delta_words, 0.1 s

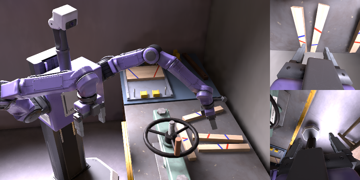R -176 737 830, 0 100 0, -68 0 -73, 94. L 417 1067 1213, 34 94 -3, 9 0 100, 64. Base. Camera 1197, -1 57 82, 100 1 0

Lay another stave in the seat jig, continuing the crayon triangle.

R right 0 L down 23 away 2 B500500500
